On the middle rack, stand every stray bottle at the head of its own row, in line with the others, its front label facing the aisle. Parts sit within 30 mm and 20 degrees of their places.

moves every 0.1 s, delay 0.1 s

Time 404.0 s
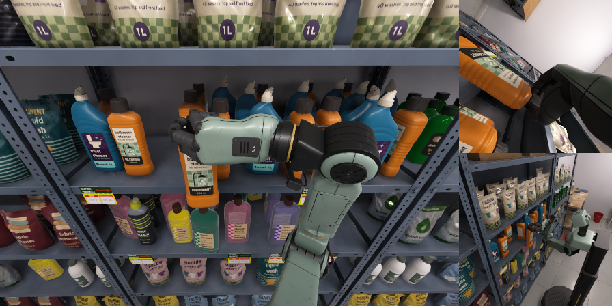C531 R485533336446497584416500446037t520528648i531584650m509584650r487552568e550614317 E500531

R489495509
R494497506
R497497503
R499498501
hold
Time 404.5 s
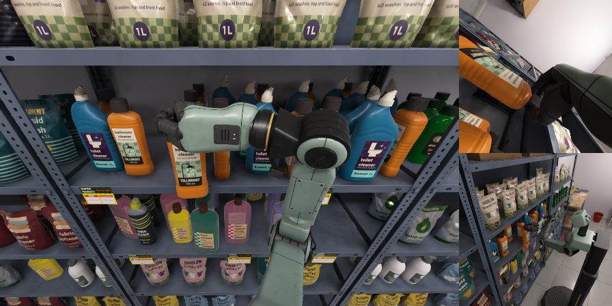C531 R479530341446496584416500446037t520528648i531584650m509584650r487552568e543612323 E500531

hold
hold
hold
hold
hold
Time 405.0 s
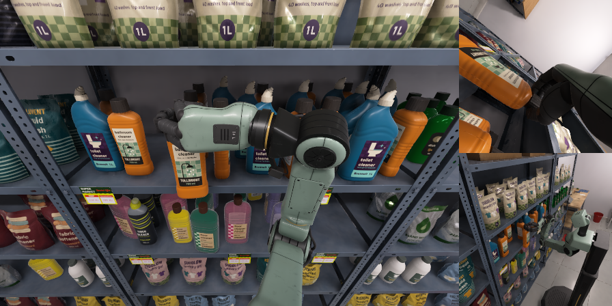C531 R479530341446496584416500446037t520528648i531584650m509584650r487552568e542612323 E500531

hold
hold
hold
hold
hold
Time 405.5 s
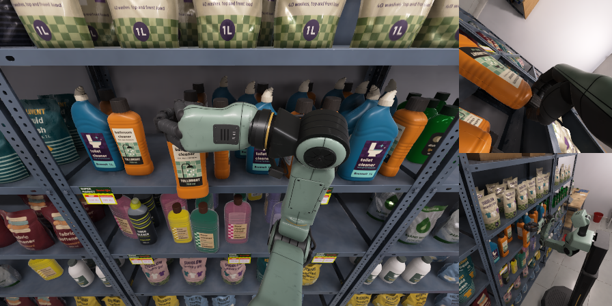C531 R479530341446496584416500446037t520528648i531584650m509584650r487552568e542612323 E500531

R499498500
R498499502
R496499506
R493499509500501500500
R489498513500502500500
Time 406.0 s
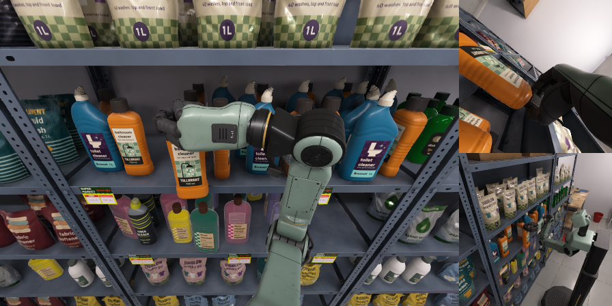C531 R478530343446496584416500446037t520528648i531584650m509584650r487552568e541612323 E500531

R486498518500502500500
R483499522500502500500
R481499525500503500500
R480498527500503500500
R480498526501502500500t500527492i498486496
